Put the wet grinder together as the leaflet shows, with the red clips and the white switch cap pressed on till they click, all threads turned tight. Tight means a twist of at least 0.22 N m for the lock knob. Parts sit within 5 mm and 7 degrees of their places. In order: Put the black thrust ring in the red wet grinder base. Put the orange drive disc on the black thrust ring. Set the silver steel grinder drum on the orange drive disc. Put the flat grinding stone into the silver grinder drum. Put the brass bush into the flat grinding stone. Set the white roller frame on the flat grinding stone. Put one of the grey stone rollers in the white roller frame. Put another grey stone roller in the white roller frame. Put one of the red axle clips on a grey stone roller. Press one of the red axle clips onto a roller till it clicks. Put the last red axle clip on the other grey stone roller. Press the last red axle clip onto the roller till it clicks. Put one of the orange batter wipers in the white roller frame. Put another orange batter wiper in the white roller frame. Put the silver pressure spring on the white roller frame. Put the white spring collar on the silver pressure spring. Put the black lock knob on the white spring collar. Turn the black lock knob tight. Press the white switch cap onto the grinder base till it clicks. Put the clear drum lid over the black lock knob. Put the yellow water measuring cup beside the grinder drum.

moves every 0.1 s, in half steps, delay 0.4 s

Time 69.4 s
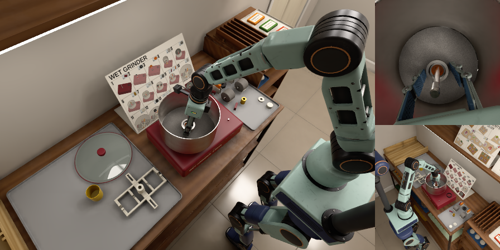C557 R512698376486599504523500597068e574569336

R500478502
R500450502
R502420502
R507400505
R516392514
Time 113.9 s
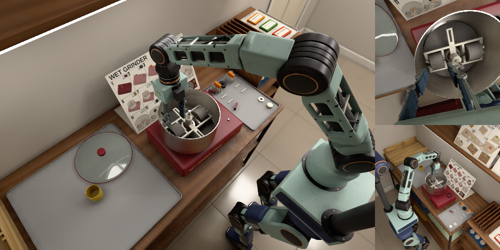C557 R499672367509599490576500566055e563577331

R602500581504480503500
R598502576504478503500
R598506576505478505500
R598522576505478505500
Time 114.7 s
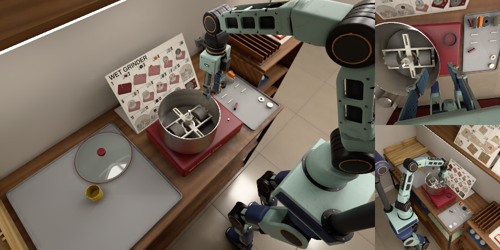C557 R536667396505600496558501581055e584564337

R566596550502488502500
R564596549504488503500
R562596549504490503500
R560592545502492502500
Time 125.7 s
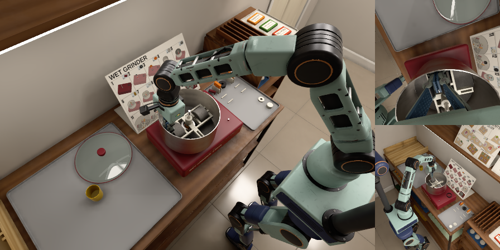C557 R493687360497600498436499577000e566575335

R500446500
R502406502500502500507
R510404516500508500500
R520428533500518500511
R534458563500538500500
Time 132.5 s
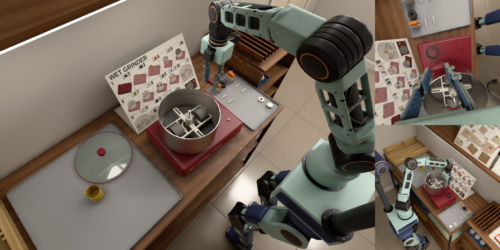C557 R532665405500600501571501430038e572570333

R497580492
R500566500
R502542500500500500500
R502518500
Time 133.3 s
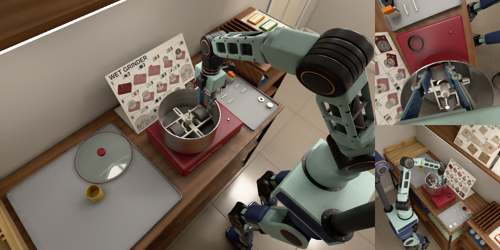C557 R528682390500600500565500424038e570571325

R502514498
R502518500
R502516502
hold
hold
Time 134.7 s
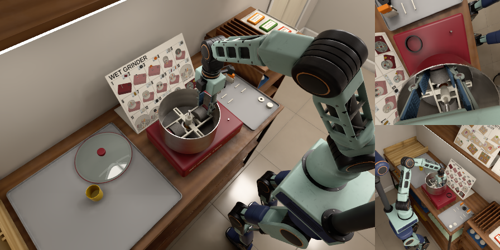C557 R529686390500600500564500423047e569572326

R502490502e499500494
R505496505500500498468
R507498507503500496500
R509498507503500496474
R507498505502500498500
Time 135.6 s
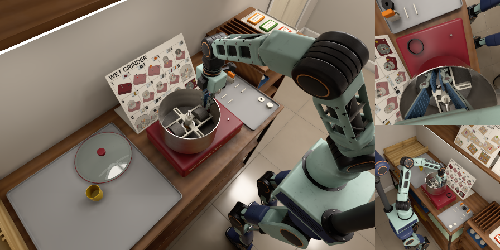C557 R530684392502600501564500423003e568572325

R500516500
R500516500
R502520500
R502522500
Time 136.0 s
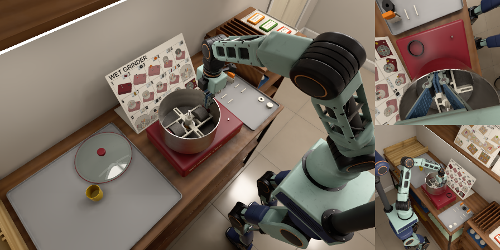C557 R531686392503600502564500423000e568573325

R504524501
hold
hold
R502508500
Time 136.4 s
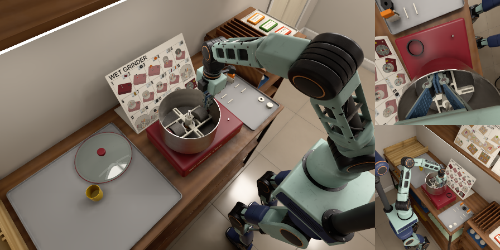C557 R531687392502600502564501423000e567573325

R502486500
R502448500
R502412502
R504412513500494500500
R510436530500486500509
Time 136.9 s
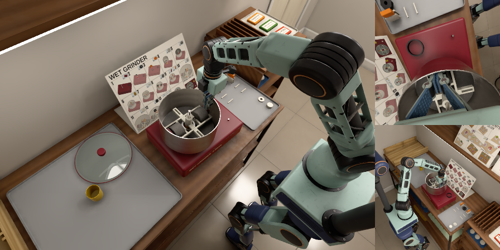C557 R531687392502600502564501423000e567573326

R520470559498466500500
R527504581498446500513
R528538591498436500500
R528558587498430502505
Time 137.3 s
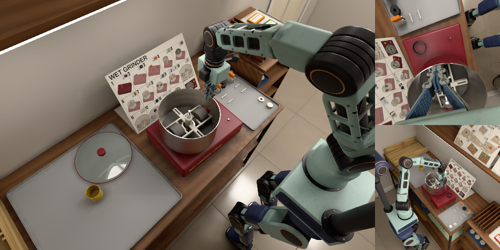C557 R531673393502600503566501425000e573568324

R527564581498426502500e485532575
R526562576500426502505
R526564576500426502500
R525564578500426502506
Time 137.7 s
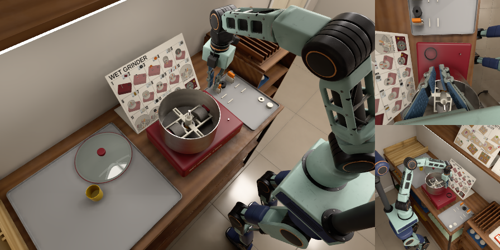C557 R536672409502600502588500452013e573570335

R527566581500426502500
R529568585500428502500
R527568584500436502500
R527566581500446500500
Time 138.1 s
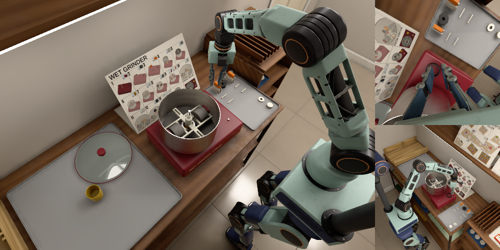C557 R542686426500600501600499505023e571577352

R520550561500462500500
R511530536502480500500
R506512515
R501504504
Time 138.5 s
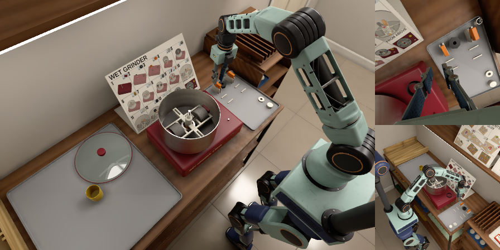C557 R548700444500600500584500554028e574589371

hold
hold
R498510500
R498522502
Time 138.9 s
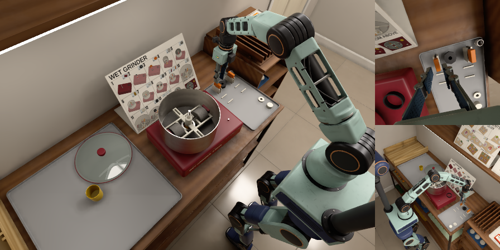C557 R551708453501600500572500569028e575597380

R498534502
R500538500
R500534500
R500526500
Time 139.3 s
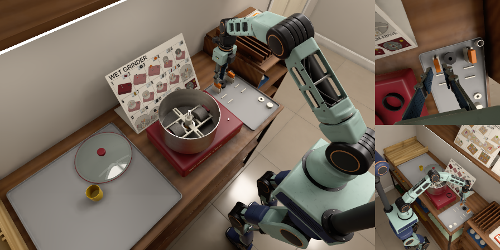C557 R551709453500600500572500569028e575597380

R500514500e494508501
R500504500e494504499
Re498502500
hold
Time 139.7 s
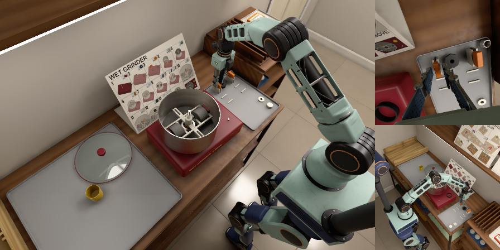C557 R551717453501600500573500569028e574601382

R500500500500500502472
hold
R500500500500500500500
hold
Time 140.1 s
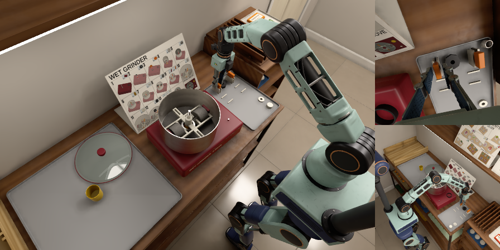C557 R551718453500600500572500569028e573602382

hold
hold
hold
hold
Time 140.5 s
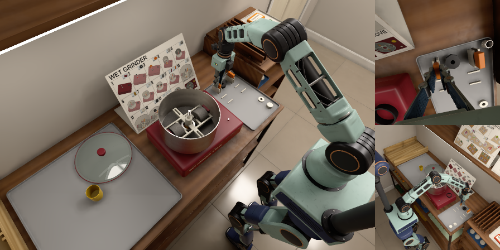C557 R551718453500600500572500569013e574602382

R500484500
R500466500
R500436498
R497412492
R490402470
R483406445
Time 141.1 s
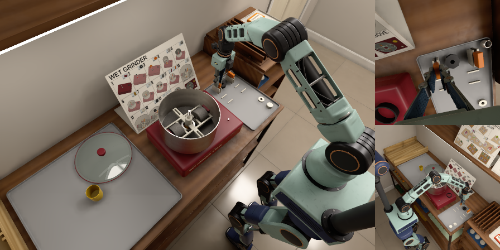C557 R551716454500600500572500569013e574601382

R476414424
R474422414498502498500e501438423
R471424407
R471426407
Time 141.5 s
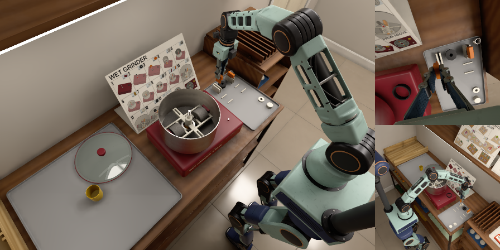C557 R550697449499600501573500569013e576591376

R472426409498502498500
R473426407
R471426407498502500500
R471430405498502500500
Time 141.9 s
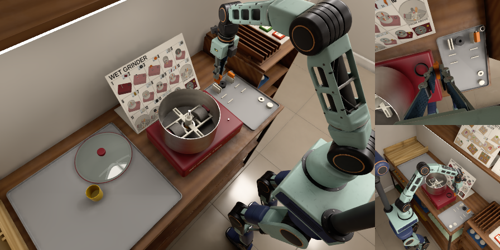C557 R544680430500600501573500568013e578576359

R468446399498504498500
R467472390
R465502390498502498500
R467528392498502500500
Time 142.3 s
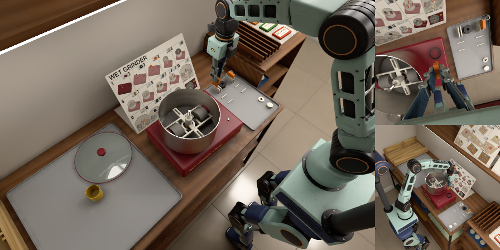C557 R538664410499600501574500567013e584565344

R468550397
R471560403498502500500
R474560414
R478556426
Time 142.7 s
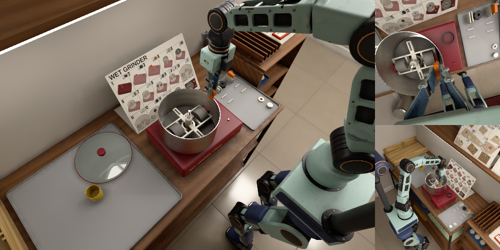C557 R531660387501600500576499566013e591560333

R486546456e480508483
R495534481
R499518496
R500506500
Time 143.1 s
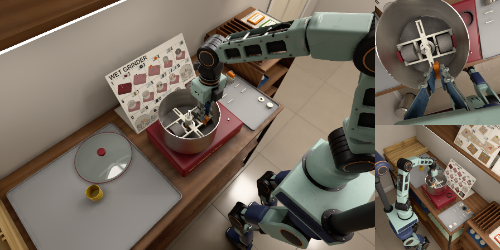C557 R524673367501600500576499565013e589560327

hold
hold
R500504500
R500510502502498502500
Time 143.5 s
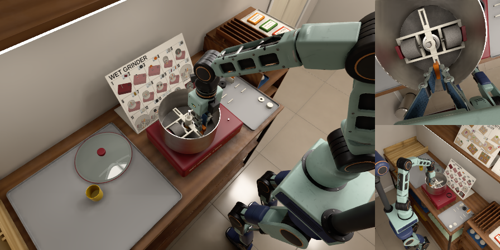C557 R523679363501600499576500565013e585561325

R500514502
R500514500
R500512500
R500510500
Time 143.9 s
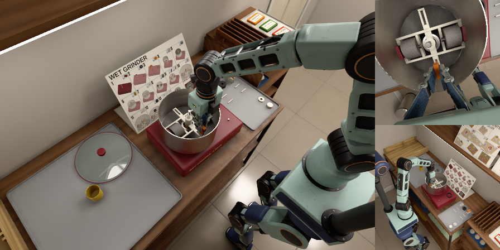C557 R523680363501600499576500565013e585562325

hold
hold
hold
R500514500
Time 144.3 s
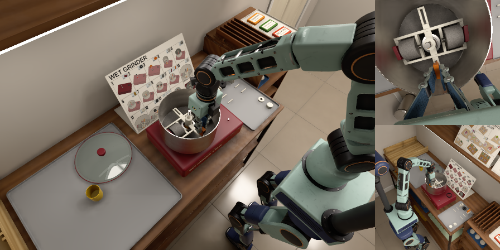C557 R523683363500600500576500565013e584562325

R500526500
R500530500
R500522500
R502514500
hold
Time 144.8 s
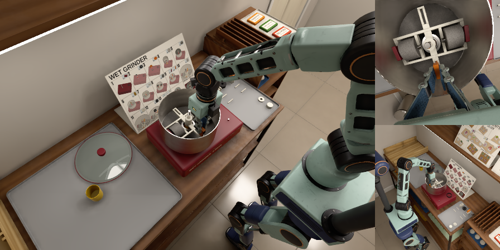C557 R523684363500600500576500565013e583562326

hold
hold
R500500500500500500513
hold
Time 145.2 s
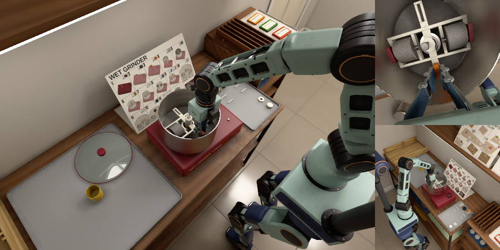C557 R523689363500600500576500565013e580564326

hold
hold
hold
hold
R498484500
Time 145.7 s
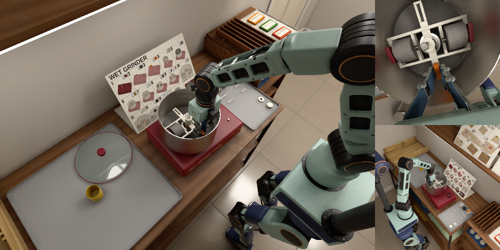C557 R523689363500600500576500565022e580564326

R500464502
R506438515
R515422534
R529424567
R540440590498498498500
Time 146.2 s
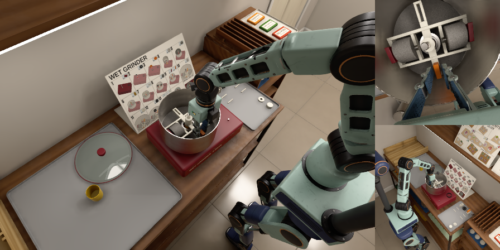C557 R523688363500600500576500565026e581564326

R546460607
R547480612
R549498614500498500500
R549516614
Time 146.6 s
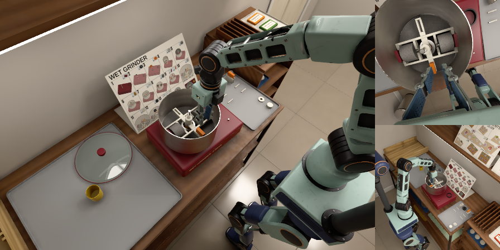C557 R526673371499600500576500565026e589560327

R549534612
R546548607502498500500e466532556
R544556605
R544558603
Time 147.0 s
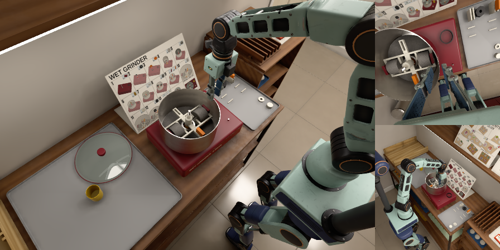C557 R537668394500600499575500567026e590561336

R546560603
R544560603502498500500
R544560603
R544558605
